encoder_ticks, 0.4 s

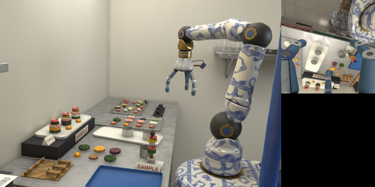R joints 3 -17 -39 109 -11 85 -115, 229 -238 290, 0 -1 -100, 27 96 -1, 122, tips 0 -69 147, 60 35 147, -60 35 147. Torso joints 504. Base. Camera 219 947 498, 17 -97 -20, -98 -18 4
2084,1854,1600,3283,1918,3011,743,122,0,-69,147,60,35,147,-60,35,147,504,0,0,2048

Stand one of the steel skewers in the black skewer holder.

2094,1897,1695,3319,1956,2951,1026,94,0,-60,147,44,26,147,-44,26,147,504,0,0,2048
